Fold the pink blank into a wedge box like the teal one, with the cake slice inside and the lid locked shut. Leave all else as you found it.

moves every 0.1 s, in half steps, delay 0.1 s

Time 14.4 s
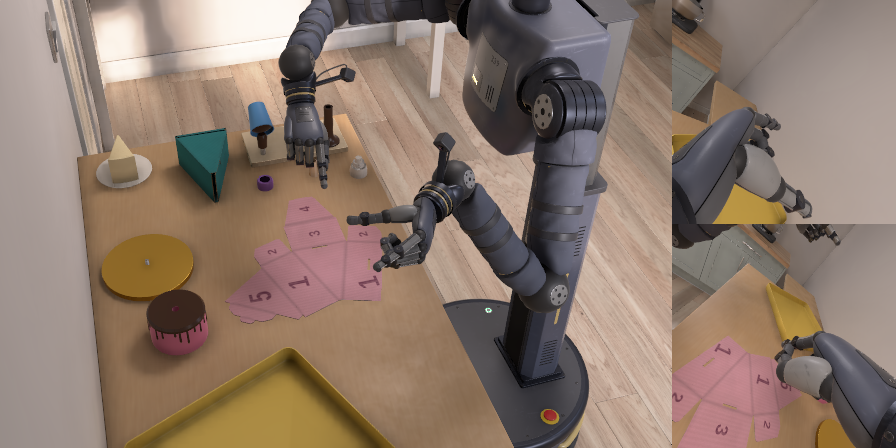C542 R486783604503597478513477403000t533580595i528607624m505540565r490536563l477536558e495750715 L509737501406505468468505595072t515512623i515395624m506456575r491460566l479461560e594801539

Rt500498500i501504497m500500499
Rt499499499i500505497r500501498
Rt499500499i500505497
Ri500504497
Ri501504497
Ri501504497
Ri501504497
hold
Ri500504497
Ri500504497
Ri500504497 L496500505499502498500
Ri501504497 L483502518497508492500
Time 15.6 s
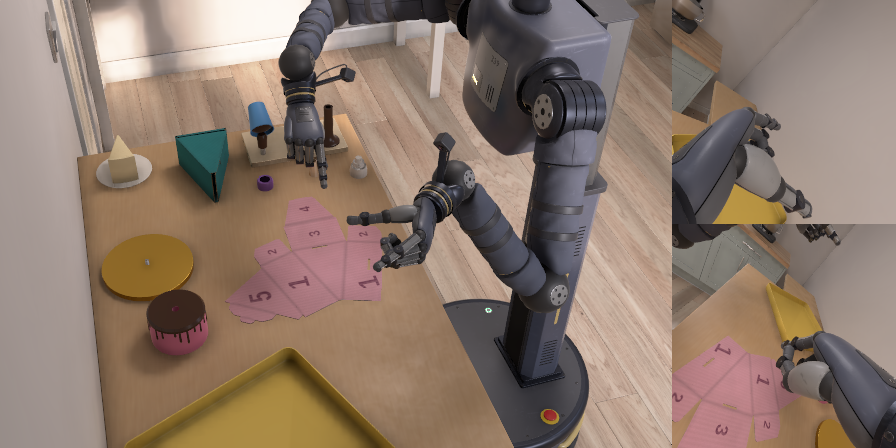C542 R486783604503597478513477403000t533578594i528606624m505540564r490537559l478537555e495750715 L509737501406505468468505595072t515512623i515395624m506456575r491460566l479461560e594801539

Ri501504497 L466508541490518483500
Ri501504497 L448516567483530470500
L435526594476542461500
L434542615468550451500
Ri500504497 L443562630462558443500
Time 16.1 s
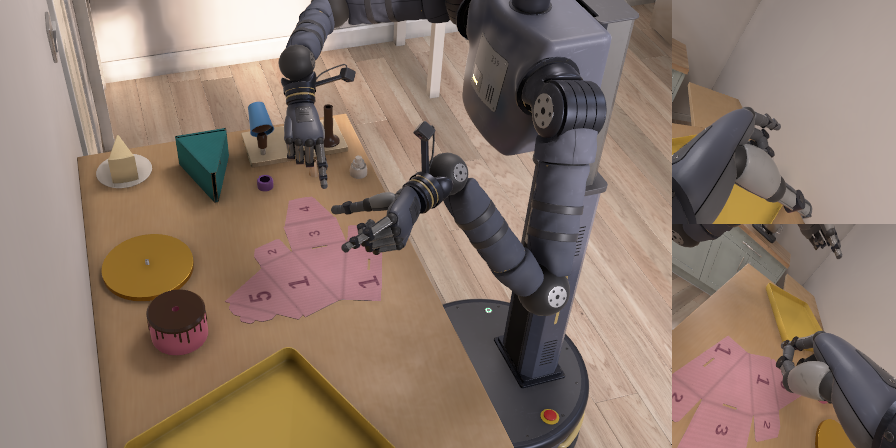C542 R486783604503597478513477403000t533578594i528606624m505540564r490537559l478537555e495750715 L498742517404523487492522597072t515512623i515395624m506456575r491460566l479461560e593799535

Ri500504497 L459584641456564438500e504460445
L483604640449568436500
Ri501504497 L510618630448570434500
Ri501504497 L534624615449570436500e507454450
Ri501504497 L555624594453568440500e510452453
